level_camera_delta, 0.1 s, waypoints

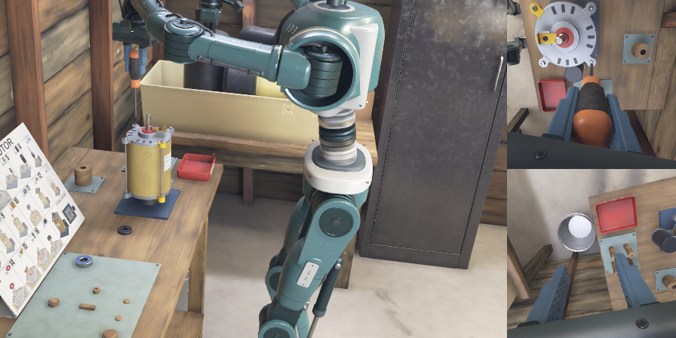R -92 536 1938, 1 100 1, -10 1 -99, 50. L -277 544 1699, 0 100 0, -94 0 34, 29. Base. Camera 921, 3 43 90, 100 -7 0

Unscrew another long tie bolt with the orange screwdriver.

R500500500499499500500 L501502500500610501472 B500499500
